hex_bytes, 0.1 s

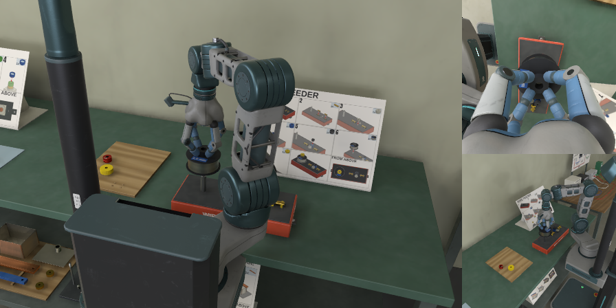R -48 618 1048, 0 100 0, 79 0 61, 30, tips 0 -25 156, 25 0 156, 0 24 156, -24 0 156. Base. Camera 816, 2 52 86, 100 -5 0

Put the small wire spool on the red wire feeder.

7FB80085C800800800E7D800800800800800800800800800800800800800800800
